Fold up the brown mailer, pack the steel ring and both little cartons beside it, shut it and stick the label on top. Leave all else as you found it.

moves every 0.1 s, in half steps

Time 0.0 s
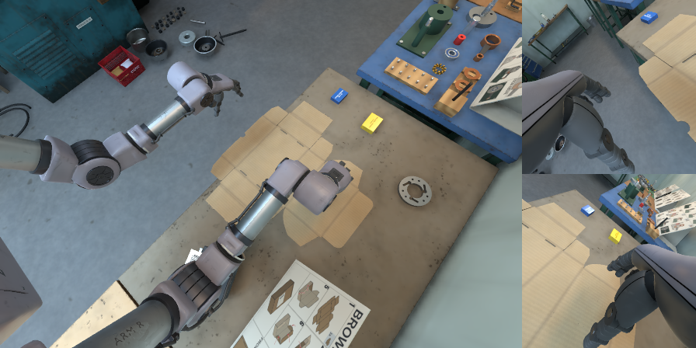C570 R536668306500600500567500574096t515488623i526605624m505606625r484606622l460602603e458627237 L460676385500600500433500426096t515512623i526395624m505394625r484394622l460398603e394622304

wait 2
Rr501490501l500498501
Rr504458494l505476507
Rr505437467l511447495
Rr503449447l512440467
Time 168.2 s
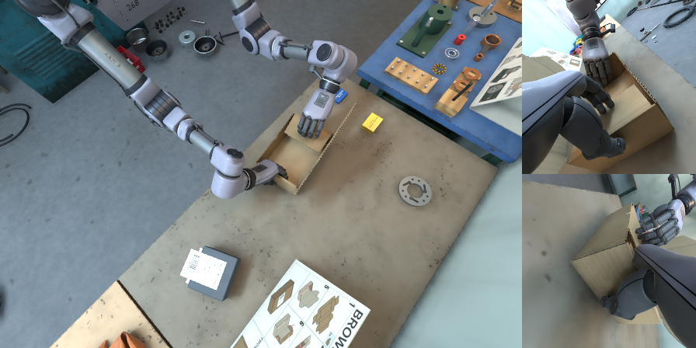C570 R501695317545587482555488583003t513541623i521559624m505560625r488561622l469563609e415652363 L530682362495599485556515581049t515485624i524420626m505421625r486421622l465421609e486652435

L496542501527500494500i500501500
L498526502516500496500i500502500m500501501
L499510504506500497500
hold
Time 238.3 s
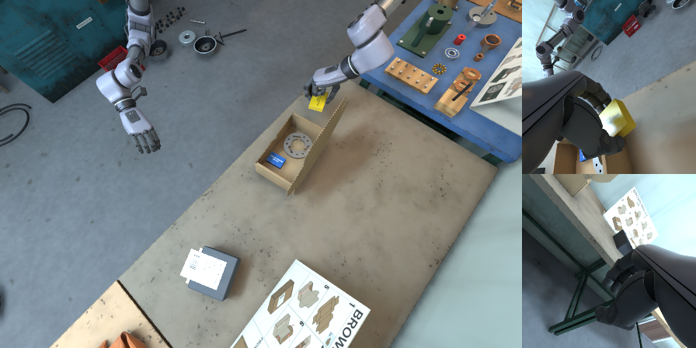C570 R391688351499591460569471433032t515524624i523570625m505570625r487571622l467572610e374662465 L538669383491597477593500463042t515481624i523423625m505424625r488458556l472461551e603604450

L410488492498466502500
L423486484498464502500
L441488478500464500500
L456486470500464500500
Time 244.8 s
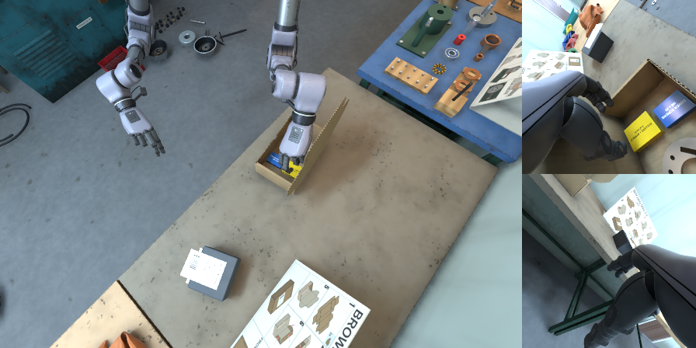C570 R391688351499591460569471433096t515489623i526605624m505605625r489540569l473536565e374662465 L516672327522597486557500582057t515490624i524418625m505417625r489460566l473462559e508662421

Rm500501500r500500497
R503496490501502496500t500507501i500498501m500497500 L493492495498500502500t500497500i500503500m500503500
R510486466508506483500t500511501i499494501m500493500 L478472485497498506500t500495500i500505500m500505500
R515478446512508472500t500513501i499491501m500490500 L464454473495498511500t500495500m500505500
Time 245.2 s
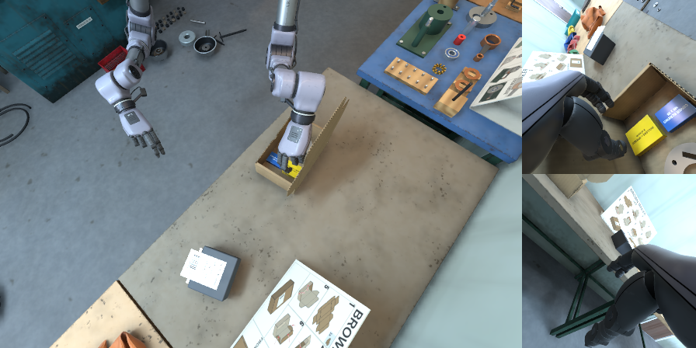C570 R392687349504592462565469431093t515494624i526603625m505603625r489540566l473537560e375663461 L514669326520597485556502583052t515487624i523420625m505419625r489460566l473462559e506661420

R516474435512510470500t500512500i499490500m500490500 L459448465494498513500t500495500i500505500m500505500
R516474437514512470500t500507500i499490500m500490500 L459448467492496513500t500496500i500504500m500505500
R518476439514512468500t500506500i499490500m500489500 L464448469492496513500t500501500i500500501m500501500
R516476439512510468500t500507500i500499500m500499500 L467450466492496515500t500494499i500503500m500503499l500500499
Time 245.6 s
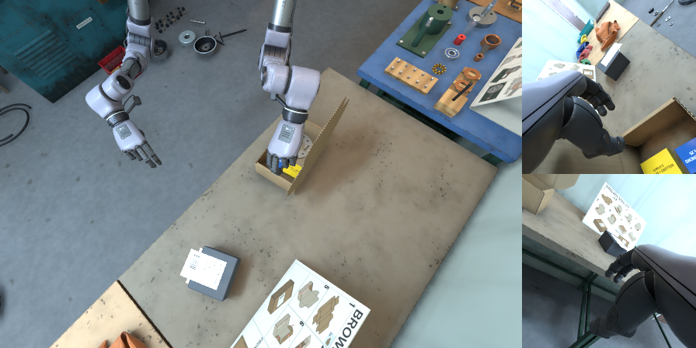C570 R397681335523593471552463423068t515506624i524589626m505589625r489540566l473537560e378663445 L505658319511597480554512583043t515483624i523425625m505425625r489460566l473462559e500656413

R516476439512510470500t501518499i500495500m500495499r500501498l500501498 L471450464492496515500t500498500i500501500m500501500l500501500
R518476439514512470500t500501500i500499500m500498500r500501500l500501500 L471448464492498517500t500496499i500503499m500503499l500501500
R518476441514512470500i500496500m500496500r500500501 L473446461490498519500t500501500i500499500m500500501l500500501
R516478441512510470500l500500501 L478448459490496519500i500499500m500499500
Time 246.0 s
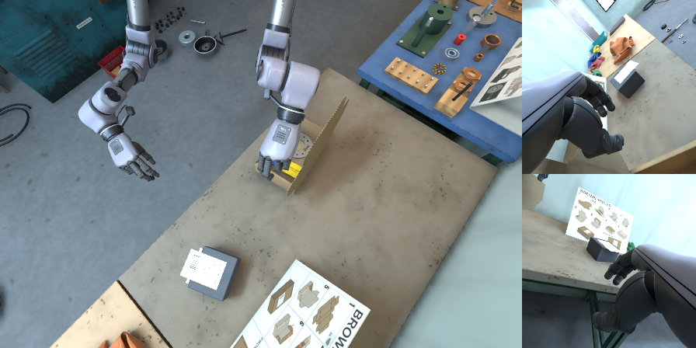C570 R401676322542588478536462415058t515512624i524586626m505586625r489540566l473538559e381661431 L498647310499596474550523584038t515480624i523426625m505427625r489460566l473463559e499651406

R516478441512510470500 L482448458490494519500
R516476439512512468500 L484448456489494520500
R518478439512512470500 L488450453489494522500
R516480441514512470500 L490454453489494522500
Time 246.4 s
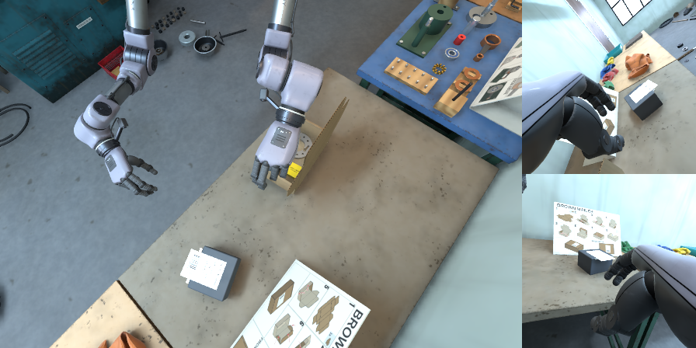C570 R406671309560578482520464409061t515509624i524585626m505585625r489540566l473538560e384656418 L494635300486593466542536583040t515481624i523425625m505425625r489460566l473463560e501646399

R516478441514512470500 L494454452487496522500
R516478441512512470500 L494456452487496522500
R519478443512512470500 L496458452489494522500
R518480441512512470500 L493456450489494524500
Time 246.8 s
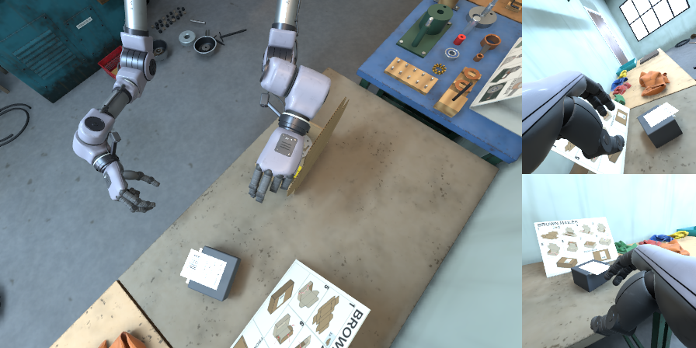C570 R410666297575564484505471404061t515509624i524585626m505585625r489540566l473538560e388650407 L492625289473587458532549581040t515481624i523425625m505425625r489460566l473463560e505642393

R518478439512512470500 L491458449487494524500
R518480441514510470500 L491460447487492522500
R519480443514512470500 L487460447489492522500
R518480441512512470500 L483458448489494522500
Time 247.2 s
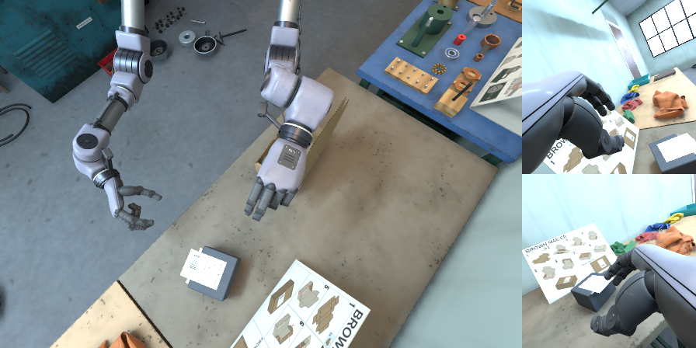C570 R415660284587547484492482402061t515509624i524585626m505585625r489540566l473538560e391640395 L490616277462577449518560578040t515481624i523425625m505425625r489460566l473463560e506637388

R518480441512512470500 L481460448489494520500
R515482450511510474500 L480466456490494515500
R508490473506506487500 L487482478493498509500
hold
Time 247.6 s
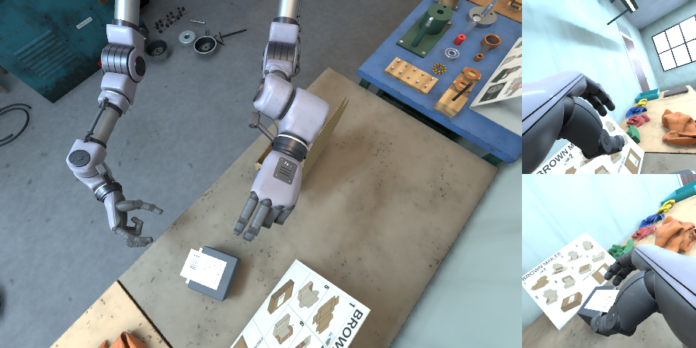C570 R419656274593532481483491402061t515509624i524585626m505585625r489540566l473538560e393628385 L486608268455569443509567574040t515481624i523425625m505425625r489460566l473463560e505631384

hold
hold
B500499501
B499494507
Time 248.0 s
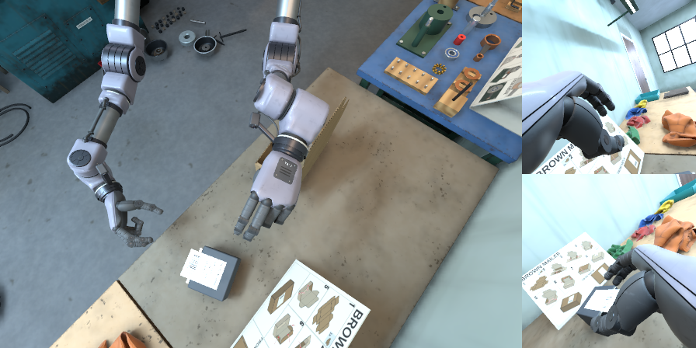C570 R419656274593533481483491402061t515509624i524585626m505585625r489540566l473538560e393628386 L486609269455569443509567574040t515481624i523425625m505425625r489460566l473463560e505631384

B498487517
B497480527
B497473536
B496465546
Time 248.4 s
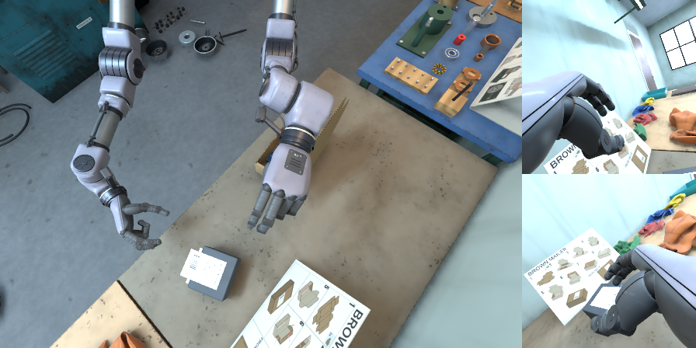C570 R425656272594533488490491401061t515509624i524585626m505585625r489540566l473538560e391628382 L493609272459569440503567574040t515481624i523425625m505425625r489460566l473463560e503631389

B496458554
B495453559
B495449565
B495444573
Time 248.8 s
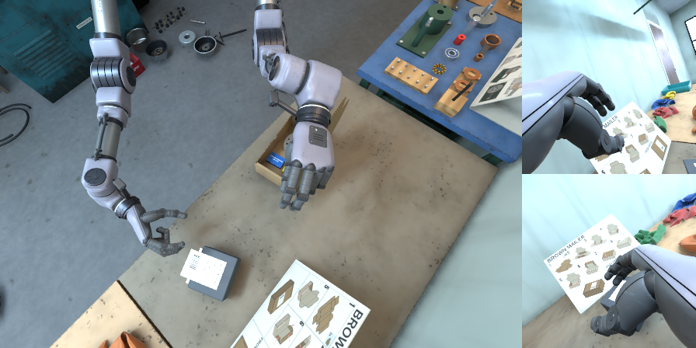C570 R441656270594533505508491401061t515509624i524585626m505585625r489540566l473538560e388628372 L507609282471569433490567573040t515481624i523425625m505425625r489460566l473463560e497631399

B495443576
B495441578
B495438580
B495438580
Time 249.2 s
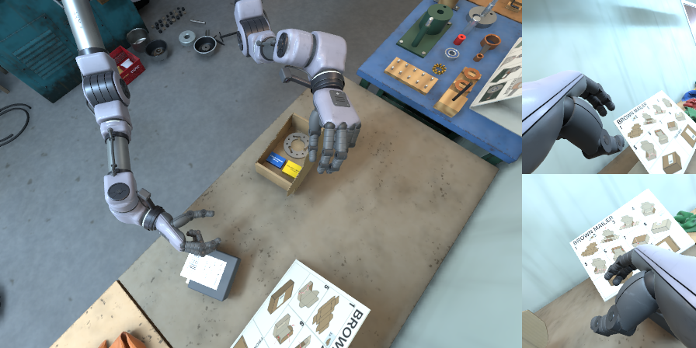C570 R461656272591533527532491405061t515509624i524585626m505585625r489540566l473538560e386628358 L523609300487569428473567569040t515481624i523425625m505425625r489460566l473463560e485631410

B496440578
B496441576
B495444573
B495447570
